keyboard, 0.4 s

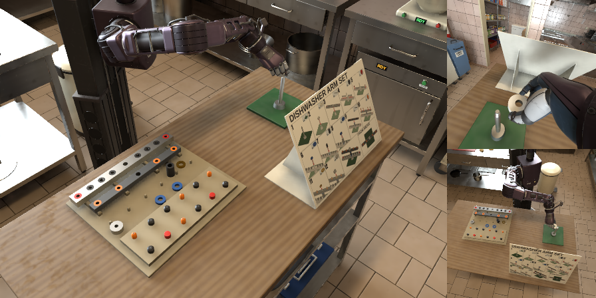R 207 721 1177, 39 87 30, 64 -2 -77, 23, tips 13 15 105, 13 64 106, 5 37 62, -8 34 55, -18 33 50. Base. Camera 913, 1 68 73, 100 -1 0

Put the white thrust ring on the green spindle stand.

> d13 f16 w21 q1 x3
